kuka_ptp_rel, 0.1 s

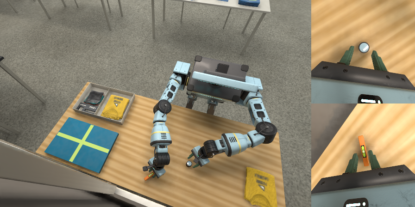R joints 131 11 -116 36 96 -71 63, 766 -239 57, 30 -21 -93, -59 -81 -1, 32. L joints 137 15 -108 83 96 -54 23, 618 -10 62, 29 -30 -91, -71 -70 0, 53. Torso joints 311. Base. Camera 901 -150 1136, -51 -19 -84, -32 95 -2

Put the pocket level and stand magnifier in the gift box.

R: PTP_REL {A1 -1.14, A2 -0.61, A3 0.28, A4 -1.98, A5 -0.14, A6 0.49, A7 -1.06}
R: GRIP(30.1)
L: PTP_REL {A1 -0.95, A2 -0.65, A3 -0.12, A4 -1.04, A5 -0.43, A6 0.39, A7 -0.21}
L: GRIP(63.3)
